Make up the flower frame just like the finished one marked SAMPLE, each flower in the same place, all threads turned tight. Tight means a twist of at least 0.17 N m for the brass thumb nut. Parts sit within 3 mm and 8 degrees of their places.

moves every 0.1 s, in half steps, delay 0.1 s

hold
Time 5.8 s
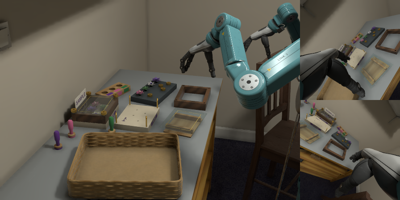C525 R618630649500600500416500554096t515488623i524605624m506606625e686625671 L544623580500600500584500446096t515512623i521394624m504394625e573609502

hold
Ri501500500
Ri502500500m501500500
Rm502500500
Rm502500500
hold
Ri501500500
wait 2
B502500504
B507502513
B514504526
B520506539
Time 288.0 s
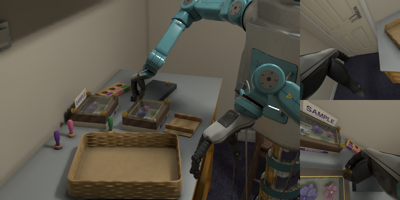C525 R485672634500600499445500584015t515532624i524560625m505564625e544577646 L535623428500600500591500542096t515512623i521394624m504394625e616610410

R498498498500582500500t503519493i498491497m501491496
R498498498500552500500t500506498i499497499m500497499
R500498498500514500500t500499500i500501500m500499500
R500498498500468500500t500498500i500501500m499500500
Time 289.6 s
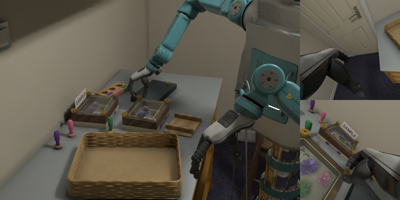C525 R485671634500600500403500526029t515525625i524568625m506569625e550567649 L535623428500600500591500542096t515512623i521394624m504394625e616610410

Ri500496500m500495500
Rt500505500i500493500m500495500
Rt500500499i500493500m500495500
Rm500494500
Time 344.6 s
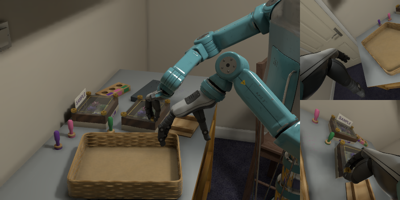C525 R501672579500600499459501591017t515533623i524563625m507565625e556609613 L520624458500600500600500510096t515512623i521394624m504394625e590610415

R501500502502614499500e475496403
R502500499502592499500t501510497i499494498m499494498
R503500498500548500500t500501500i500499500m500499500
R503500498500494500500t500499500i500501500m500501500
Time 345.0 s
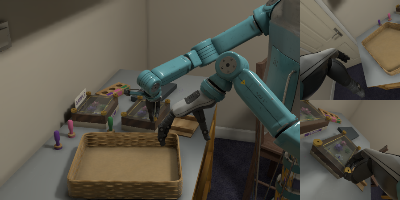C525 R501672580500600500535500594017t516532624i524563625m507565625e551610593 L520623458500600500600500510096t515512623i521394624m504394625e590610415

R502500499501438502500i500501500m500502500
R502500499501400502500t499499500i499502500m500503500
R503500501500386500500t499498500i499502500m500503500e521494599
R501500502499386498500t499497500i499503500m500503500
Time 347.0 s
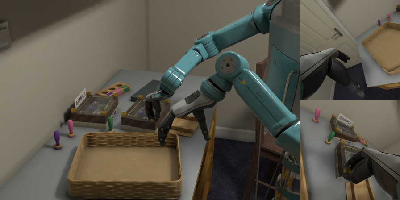C525 R501672580500600499458501591016t515532623i524563625m505564625e557609613 L520623458500600500600500510096t515512623i521394624m504394625e590610415

R500498500500616500500e474496401
R502498499502594499500t502511497i499494498m500495498
R503498498503550501500t500501500i500499500m500499500
R502498499501494502500t500499500i500501500m500501500
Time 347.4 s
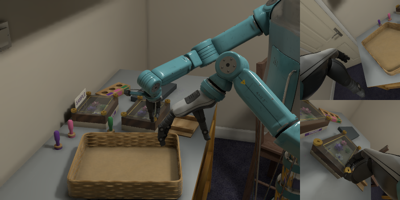C525 R501672580500600500539500592017t515532624i524563625m506564625e551609592 L520623458500600500600500510096t515512623i521394624m504394625e590610415

R502498499500438500500t499499500i500501500m500502500
R502500499500400500500t499498500i500502500m500502500e520506586
R502500499500388500500t499498500i500502500m500503500
R503500501500386500500t500497500i499502500m500503500
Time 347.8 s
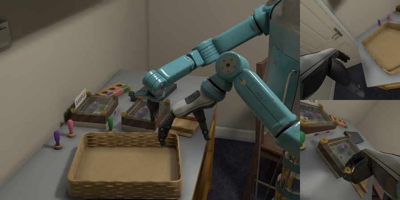C525 R501672579499600500501500600021t515530624i525566626m506566625e554611601 L520623458500600500600500510096t515512623i521394624m504394625e590610415

R503502501499386498500i499503500m500502500e526474599
R501502502499388498500t500497500
R499500503500388500500
R501498502498388501500t500504500i500493499m501495500e537456585
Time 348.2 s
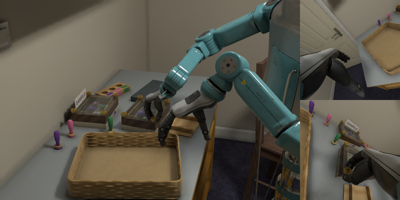C525 R501672580500600500427500568027t515527624i524569626m506569625e559606622 L520623458500600500600500510096t515512623i521394624m504394625e590610415

R500498500497388499500t500504500
R498498501497408499500m500495500
R500500500497450499500i500499500m500499500
Rt501505499i499496499m500496499
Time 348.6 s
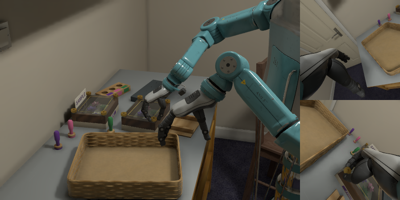C525 R502672580500600501400500497020t515530624i524565625m507566626e566598636 L520623458500600500600500510096t515512623i521394624m504394625e590610415

R499500498t502514496i499492498m500493497
Rt502520493i498489496m499489495
Rt502518494
Rt502518494i498488497m500489496
R499498498500522500500t502516495i499490498m500491497
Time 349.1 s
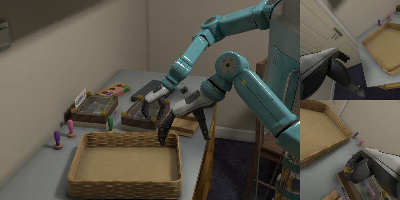C525 R502672580500600500400500490016t515533623i524564625m506564625e567597638 L520623458500600500600500510096t515512623i521394624m504394625e590610415

R499498498500566500500t501512496i499492498m500493498e481524467
R498498497500600500500t502513496m500492497
R498498497500614500500t502516495i498491497m500491497
R499498498501616502500t503518494i498490497m500490496e464542412
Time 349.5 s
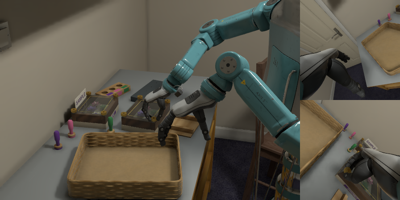C525 R501672580501600500405501530017t514532624i524563625m506564625e563602631 L520624458500600500600500510096t515512623i521394624m504394625e590610415

R499498498501616502500t503519494
R499498498503614501500t503519493
R499498498502614499500e470520399
R499498498500616500500
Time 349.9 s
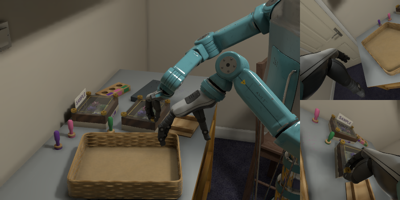C525 R501672580500600499458500591016t514532624i524563625m506564625e557610613 L520623458500600500600500510096t515512623i521394624m504394625e590610415

R497498499500616500500
R500498500502594499500t502511497i499494498m500494498
R502498499502550499500t500501500i500499500m500499500
R502498499501494502500t500499500i500501500m500501500
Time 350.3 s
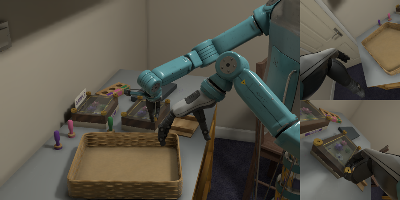C525 R501672580500600499535501594017t515532624i524563626m506564625e552610593 L520623458500600500600500510096t515512623i521394624m504394625e590610415

R502498499501438502500t500499500i500501500m500502500e511506554
R502500499500402500500t500498500i500502500m500502500
R503502501499388498500t500498500i500502500m500502500
R501502502500386500500t499496499i499503499m500503499
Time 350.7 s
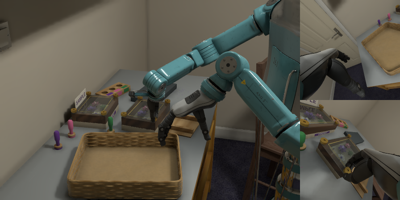C525 R501672579499600500501500600021t515530624i524566626m506567626e554611602 L520623458500600500600500510096t515512623i521394624m504394625e590610415

R501500502500388500500t500497500e525474597
R503500501500388500500t500497501i500502500m500501500
R500498500499388498500
R500498500497388499500t501503500i500496500m500496500e534454585
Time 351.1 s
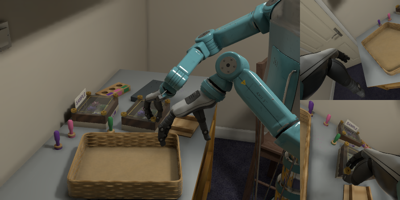C525 R501672580500600500427500568028t515527624i524569625m506570625e560607622 L520623458500600500600500510096t515512623i521394624m504394625e590610415

R498498501497388499500t501506500i500494500m500495500
R499498503498408501500m500495500
R498498501498452501500t500501500i500499500m500499500
R497498499497502499500t500504499i499498499m500498499
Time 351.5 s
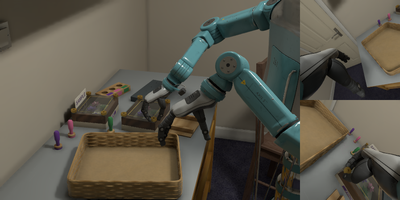C525 R502672580500600501400500497021t515530624i524565626m506566626e566598637 L520623458500600500600500510096t515512623i521394624m504394625e590610415

R499500498497548499500t501512496i499494498m500494497
R499500498498578501500t502520493i498490497m500490496e477528458
R497498499501588502500
R497498499501590502500t503519494i498489497m499489496
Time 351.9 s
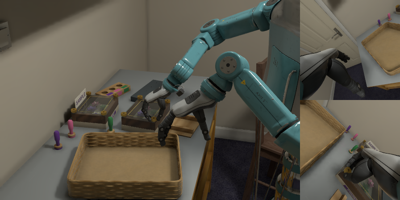C525 R502672580500600499402501522017t515533624i524564625m507565625e565601633 L520623458500600500600500510096t515512623i521394624m504394625e590610415

R497498499500590500500
R499498498500590500500t503519493i499490497e471528427
R499498498502590499500t502519493
R499498498502574499500t501511497i499494498m500495498
